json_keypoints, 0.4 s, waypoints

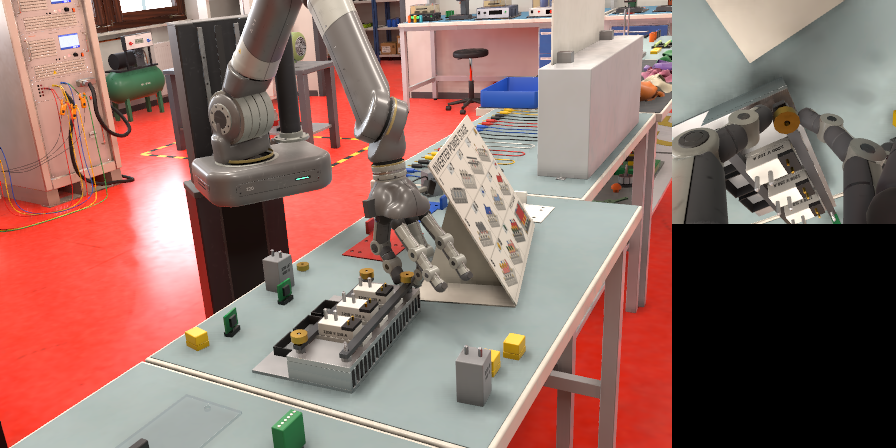R 591 115 79, 16 3 -99, 96 23 16, 25, tips 0 -24 175, 30 116 164, 0 24 178, -30 117 164. Base. Camera 1642 -448 606, -87 36 -34, 41 91 -8
{"arm": {"points": [572.4, 110.4, 197.1, 569.5, 109.3, 75.0, 612.9, 119.9, 82.3], "thumb": [0.0, -24.1, 174.9], "index": [30.3, 116.2, 163.9], "middle": [0.0, 24.5, 178.1], "ring": [-30.3, 116.7, 163.9]}, "base": [0.0, 0.0, 0.000]}

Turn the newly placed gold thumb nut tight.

{"arm": {"points": [577.8, 99.2, 198.0, 583.2, 104.5, 77.6, 600.7, 121.2, 81.6], "thumb": [0.0, -9.7, 170.2], "index": [30.3, 113.5, 165.7], "middle": [0.0, -1.3, 169.0], "ring": [-30.3, 115.0, 165.3]}}
